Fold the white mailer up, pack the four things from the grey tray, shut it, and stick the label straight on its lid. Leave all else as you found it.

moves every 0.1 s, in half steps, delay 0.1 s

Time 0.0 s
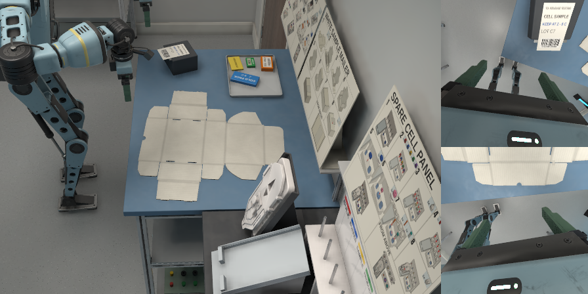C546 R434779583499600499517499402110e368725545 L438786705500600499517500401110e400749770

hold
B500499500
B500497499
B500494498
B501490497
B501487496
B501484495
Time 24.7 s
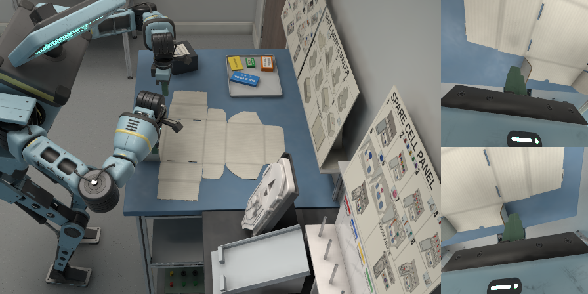C546 R462809535500600502495502400000e427772467 L466810620500600498495498400000e438771692

R548504392491500499500e463484458 L559504602508500498500e469488547
R549516398e469500467 L560514598506500499500e469500539
R549522401497500501500e468502469 L560522593
R540524418e479508481 L550524577
R528518440498500499500e486508488 L534518557
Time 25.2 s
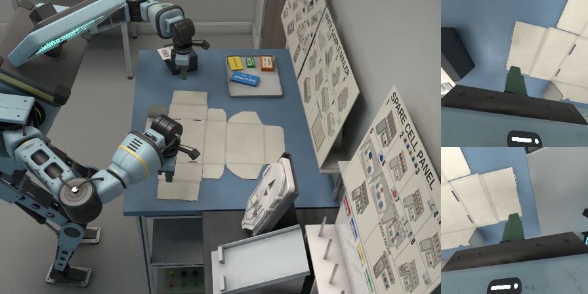C546 R475813509499600498495498400000e419771458 L481813646500600501495501400000e430771702

R516510465e489500491 L519508532
R508504484e498502499 L510504514
hold
hold
hold
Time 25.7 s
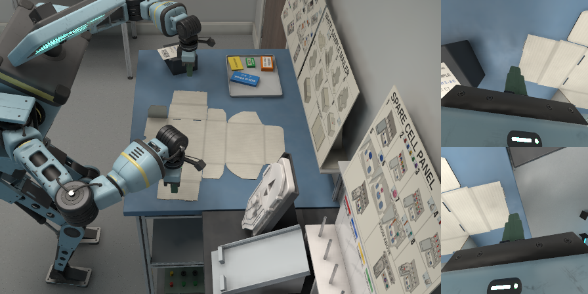C546 R477815504499600498495498400000e418771457 L484815650500600502495502400000e429771703

hold
R502532501 L502530501
R504562501 L505562503
R506574499 L505576503
R506568499e497522501 L506568502
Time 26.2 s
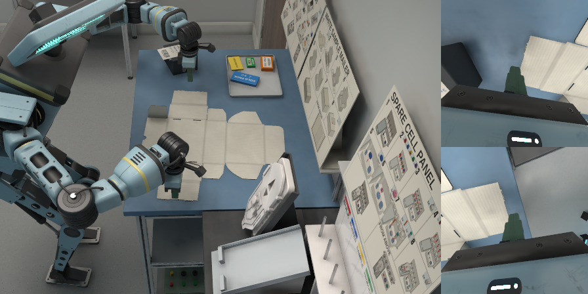C546 R478825504499600498495498400000e418776458 L484825651500600502495502400000e428775703

R503554499 L503552499
R502534504501500498500 L501534498
R501516510 L498516492
R501514517 L498510484
R501514524 L499510476
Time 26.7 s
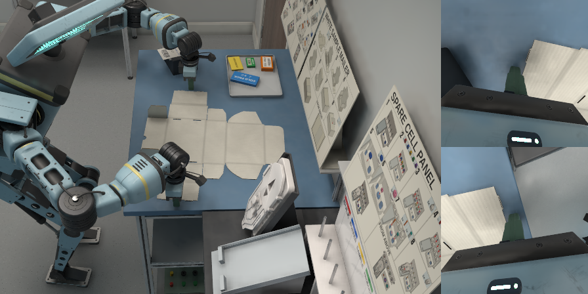C546 R479832504500600497495497400000e418778458 L485832650501600503496503400000e428778702

R502514530 L497510472
hold
R501514517 L499510487
hold
hold
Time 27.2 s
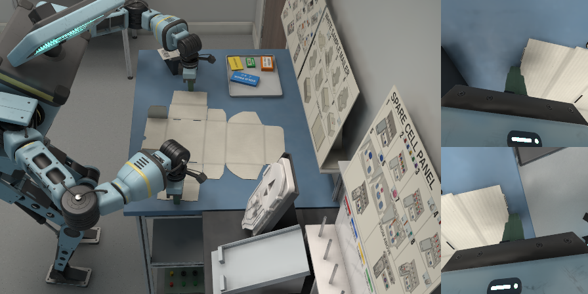C546 R479832506500600497495497400000e419778459 L484832648501600503496503400000e429779701

R499508516 L499506487
R499504516 L499502487
R499498516 L498498484
R499492516 L498492484
R499480519 L498480482
R500470522 L498468477
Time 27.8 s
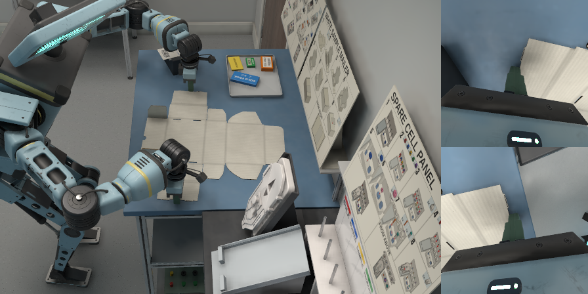C546 R479831506500600496495496400000e419778459 L484831648500600504496504400000e430778701

R501464527 L497462472e510480492
R502460530 L497462469
R502462537 L497462462
R503466543 L496466456
R502472547e521486519 L496472452
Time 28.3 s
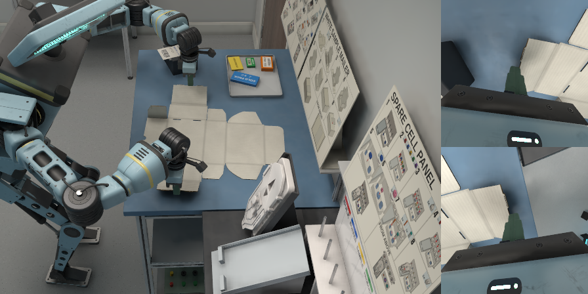C546 R479820510500600496494496400000e422774462 L484820644501600504496504400000e433773698

R505478547e523488523 L498478456
R515480539e522488522 L506480480
R532480536504498501500 L518478502
R550488558 L544486496
R563498585 L568496471
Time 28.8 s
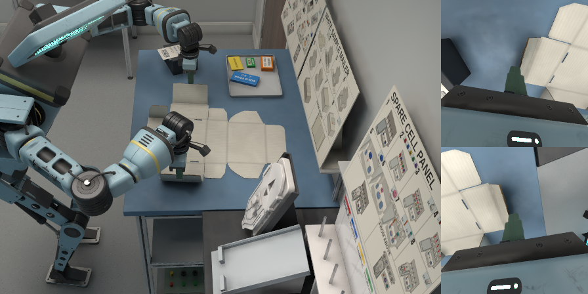C546 R483813520499600498495498400000e430770471 L487813639500600502495502400000e437771693

R569508599503500499500 L578508456
R572512601 L577510453e541490421
R570512600 L571518458
R568514593 L562526465501500498500
R556528564 L544534474
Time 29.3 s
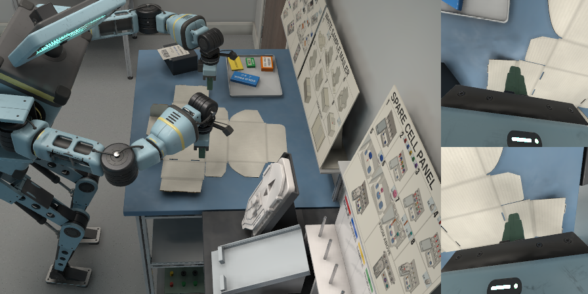C546 R501815547499600500495500400000e444770502 L507816628500600502495502400000e447770673

R542536531 L526532483
R527528511 L513522492
R512514503 L505510496
R504504501501500498500
hold
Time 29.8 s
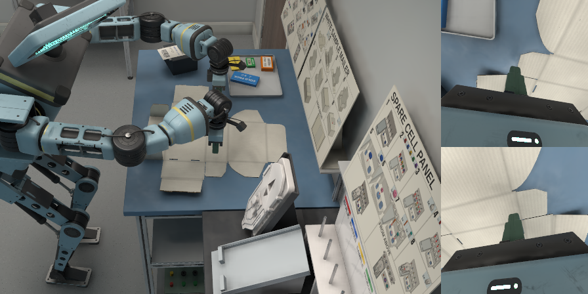C546 R509822554499600500495500400000e445772511 L512822625500600502495502400000e448772668

hold
hold
R506522506 L506520506
R511542512 L509540511500498500500
R511544512500498500500 L509546511
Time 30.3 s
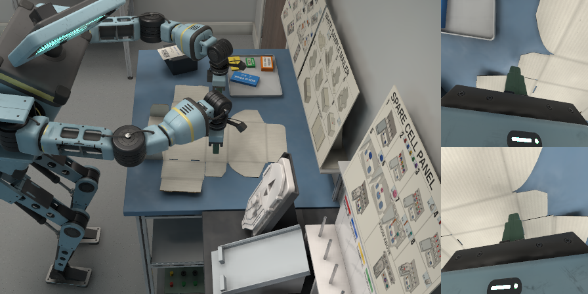C546 R510825554499600500496500400000e445774514 L512824626500600502495502400000e448774668

R506532509 L508538510
R502524504 L502530504
R500522500 L501522498
R500516500 L501512488
R500518500 L501510481
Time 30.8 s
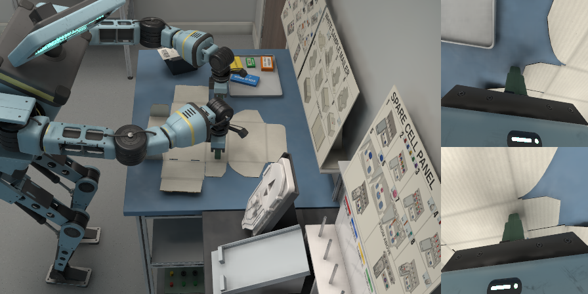C546 R511831556500600500496500400000e445776516 L514832627500600502496502400000e448777667

L500510471
R500520500 L499508468
L499502476
L499492480
L500476478
